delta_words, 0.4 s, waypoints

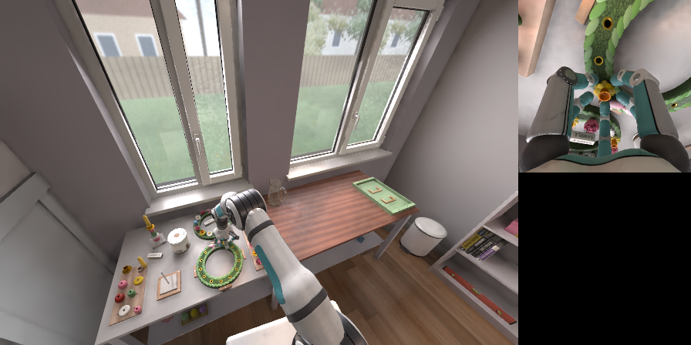R -196 919 595, 0 100 0, -100 0 -6, 40, tips 0 -29 146, 27 -8 146, 18 22 145, -16 23 145, -26 -9 146. Camera 964, 0 58 82, 100 0 0

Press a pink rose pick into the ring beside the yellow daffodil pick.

R right 24 up 50 near 2 cw 4 open 3t500499501i502499501m500502501r498501501l497500501
